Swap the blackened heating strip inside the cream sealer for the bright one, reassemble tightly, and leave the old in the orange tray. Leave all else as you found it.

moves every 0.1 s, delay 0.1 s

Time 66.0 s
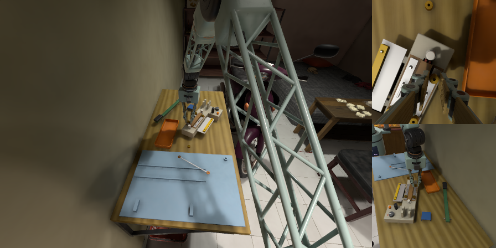C542 R505664444500600500402500521027e525497361

hold
R499500500500505500500
R499500500500520500500
R500500500500535500500
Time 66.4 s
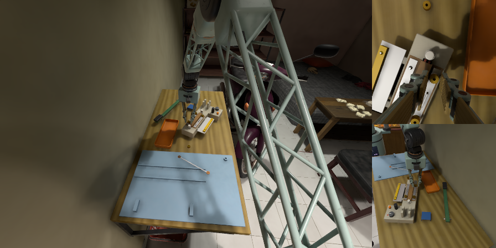C542 R505664444500600500404500528026e525497361

R500500500499541500500
R500500500499542500500
R500500500500541500500
R500500499500541500500
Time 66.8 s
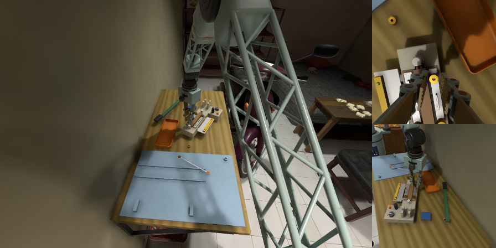C542 R505664444500600500437500578026e525498361

R500500500500541500500
R500500500500542500500
R500500500500542500500
R500500500500541500500
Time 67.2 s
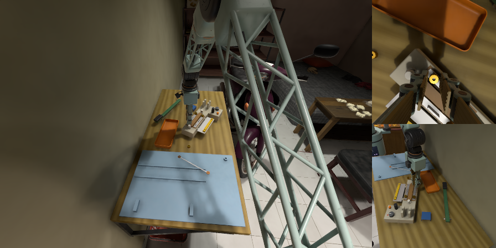C542 R505664444500600500494500600026e525498361

R500500500500541500500
R500500500500541500500
R500500500500541500500
R500501500500541500500
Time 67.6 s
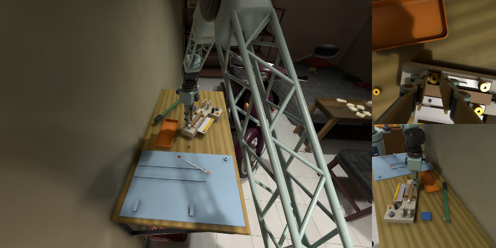C542 R505664444500600500553500585026e525497361

R500500500500541500500
R500500500500541500500
R500500500500541500500
R500500500500542500500
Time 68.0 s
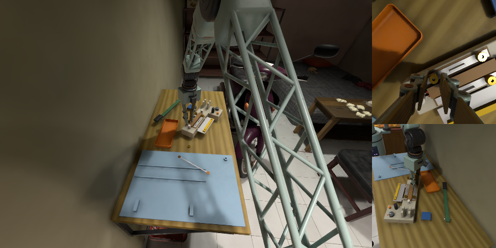C542 R505664444500600500592500539026e525498361

R500500500500541500500
R500500500500541500500
R500500500500541500500
R500500500500541501500
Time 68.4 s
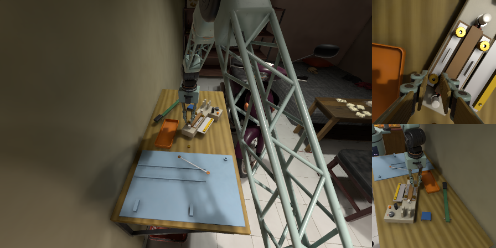C542 R505664444500600500597500478026e525498361

R500500500500541501500
R500500500500542500500
R500500500500541500500
R500500500500541500500
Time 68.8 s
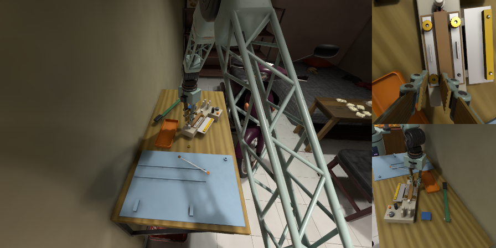C542 R505664444500600500566500425026e525498361

R500500500500541500500
R500500500500541500500
R500500500500542500500
R500500500500542500500
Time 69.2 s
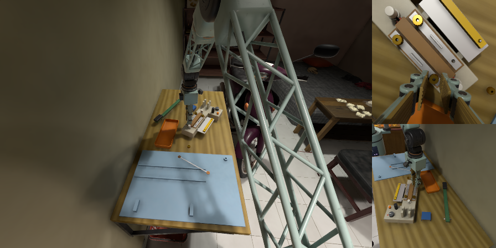C542 R505664444500600500511500401026e525498361

R500500500500541500500
R500500500500541500500
R500500500500541500500
R500500500500541500500
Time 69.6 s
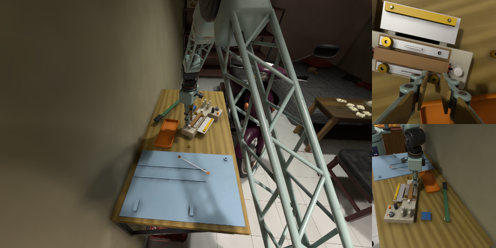C542 R505664444500600500451500413026e525498361

R500500500500534500485
R500500500500517500500
R500501500500504500500
hold
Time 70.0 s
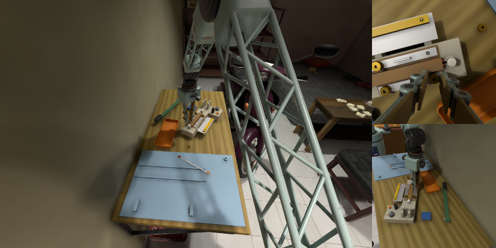C542 R505664444500600500422500438023e525498361

hold
hold
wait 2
R500500500500483500500
R500500500500466500500
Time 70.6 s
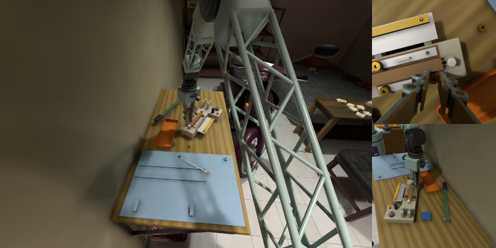C542 R505664444500600500422500438020e525498361

R500500500500459500500
R500500500500459500500
R501500500500459500500
R501500500500458500500
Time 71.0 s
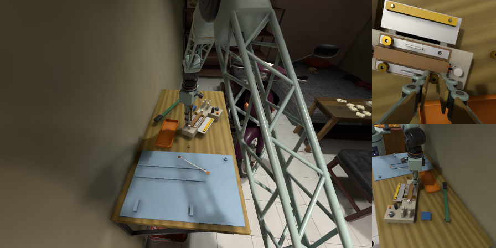C542 R505664444500600500466500406020e525498361

R500500500500458500500
R500500500500459500500
R500500500500459500500
R500500500500459500500
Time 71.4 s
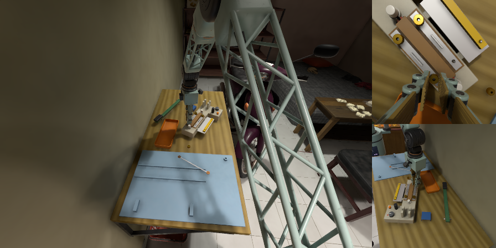C542 R505664444500600500527500404020e525498361

R500500500500459499500
R500500500500459500500
R500500500500458500500
R500500500500458500500
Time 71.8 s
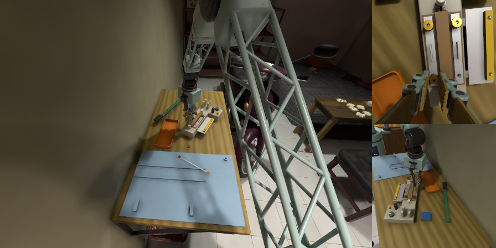C542 R505664444500600500578500437020e525498361

R500500500501459500500
R500500500500459500500
R500500500500459500500
R500500500500459500500
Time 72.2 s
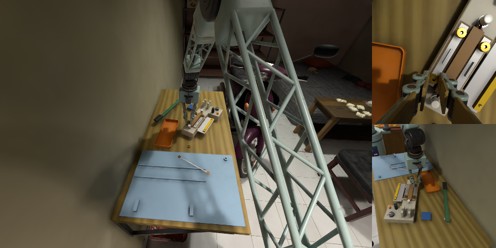C542 R505664444500600500600500495020e525498361

R500500500501459500500
R500500500500458500500
R500500500500458499500
R500500500500459499500
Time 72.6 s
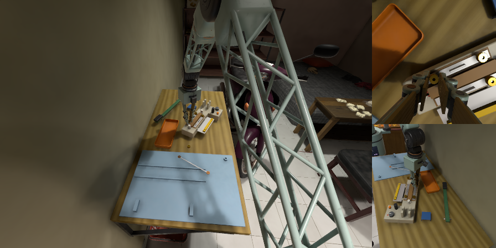C542 R505664444499600500584500554020e525498361

R500500500500459500500
R500500500500459500500
R500500500501459500500
R500500500500459500500
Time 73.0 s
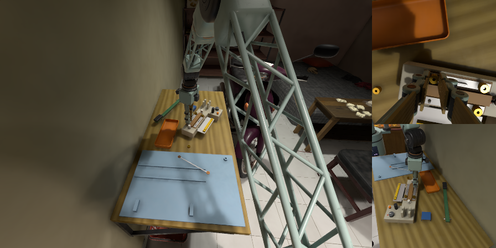C542 R505664444500600500538500593020e525498362

R501500500500458500500
R500500500500458500500
R500500500500459500500
R500500500500459500500
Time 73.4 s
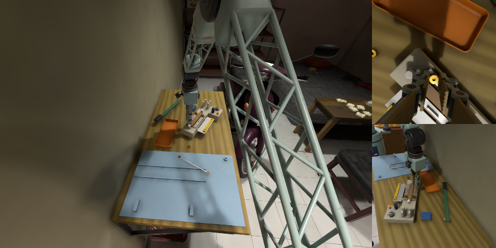C542 R505664444500600500476500597020e525498362

R500500500500459500500
R500500500500459500500
R500500500500459500500
R500500500500458500500
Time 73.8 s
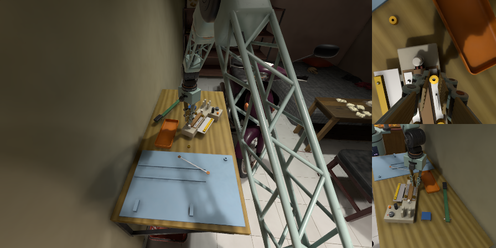C542 R505664444500600500425500566020e525498361

R500500500500463500510
R501500500500479500507
hold
R500500500
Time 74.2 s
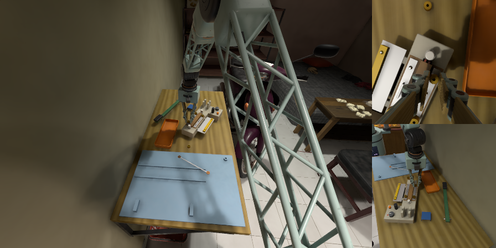C542 R505664444500600500402500522024e525498361

R499500500500506500500
R500500500500521500500
R500500500500535500500
R500500500500541500500
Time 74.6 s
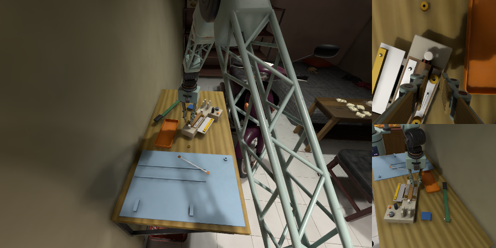C542 R505664444500600500406500534027e525498361

R500500500500542500500
R500500500500542500500
R500500500500541500500
R500500500500541500500
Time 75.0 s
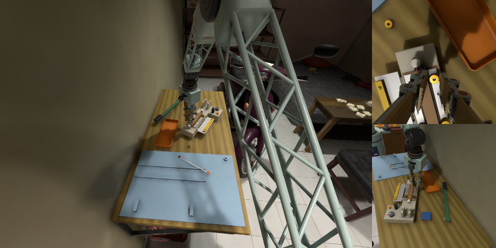C542 R505664444500600500443500582027e525498361

R500500500500541500500
R500500500500541500500
R500500500500541500500
R500500500500542500500
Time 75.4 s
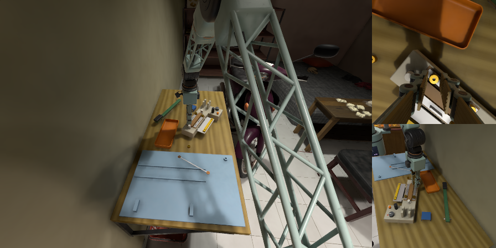C542 R505664444500600500501500600027e525498361

R500500500500542500500
R500500500500541500500
R500500500500541500500
R500500500500541500500
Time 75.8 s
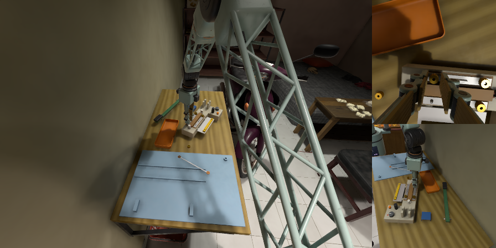C542 R505664444500600500559500581027e525498361

R500500500500541500500
R500500500500541500500
R500500500500542500500
R500500500500542500500
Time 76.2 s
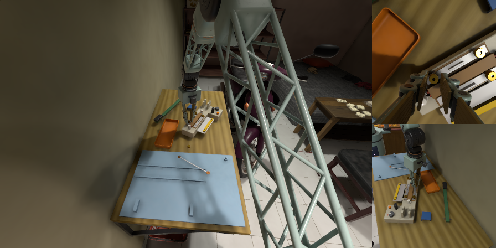C542 R505664444500600500595500531027e525497361

R500500500500541500500
R500500500500541500500
R500500500500541500500
R500500500500541500500
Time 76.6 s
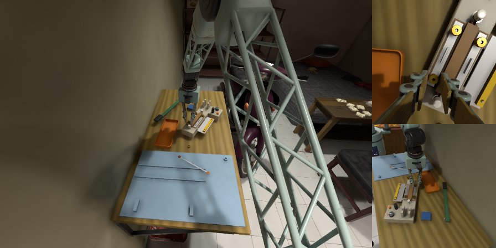C542 R505664444500600500595500470027e525497361

R500500500500541500500
R500500500500541501500
R500500500500541501500
R500500500500541500500
